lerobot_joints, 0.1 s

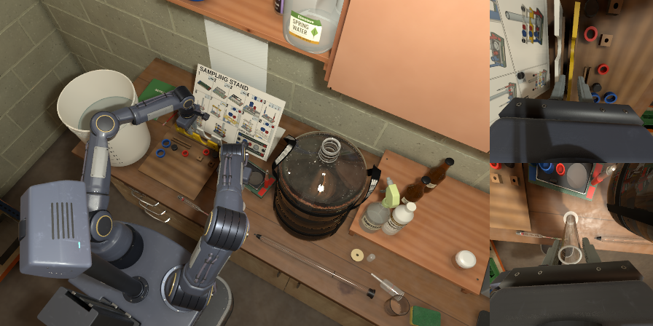R joints -18 27 1 97 -22 64 18, 452 -121 231, 0 0 -100, 21 -98 0, 43. L joints 19 65 43 58 -60 78 -64, 629 216 103, 0 0 -100, -100 -2 0, 23. Torso joints 579. Base. Camera 8 -456 1448, 39 25 -89, 51 -86 -2
{"right_j1.pos": -17.9, "right_j2.pos": 26.7, "right_j3.pos": 1.1, "right_j4.pos": 97.3, "right_j5.pos": -21.6, "right_j6.pos": 64.5, "right_j7.pos": 17.8, "right_grip.pos": 39, "left_j1.pos": 18.8, "left_j2.pos": 64.6, "left_j3.pos": 43.3, "left_j4.pos": 58.3, "left_j5.pos": -60.3, "left_j6.pos": 77.9, "left_j7.pos": -64.4, "left_grip.pos": 21, "t1.pos": 579.4, "forward.pos": 0.0, "left.pos": 0.0, "turn_left.pos": 0.0}

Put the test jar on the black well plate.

{"right_j1.pos": -17.9, "right_j2.pos": 26.7, "right_j3.pos": 1.0, "right_j4.pos": 97.2, "right_j5.pos": -21.6, "right_j6.pos": 64.6, "right_j7.pos": 17.8, "right_grip.pos": 3, "left_j1.pos": 18.8, "left_j2.pos": 64.6, "left_j3.pos": 43.3, "left_j4.pos": 58.4, "left_j5.pos": -60.3, "left_j6.pos": 77.9, "left_j7.pos": -64.4, "left_grip.pos": 21, "t1.pos": 579.4, "forward.pos": -0.1, "left.pos": -0.1, "turn_left.pos": 0.0}
